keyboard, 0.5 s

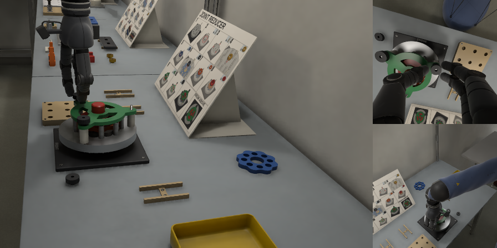R -228 330 881, 0 100 1, -48 -1 88, 27, tips 0 -25 177, 15 24 178, -15 24 178. Base. Camera 450, 3 41 91, 100 -8 0

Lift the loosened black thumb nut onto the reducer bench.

> a3 f1 e52
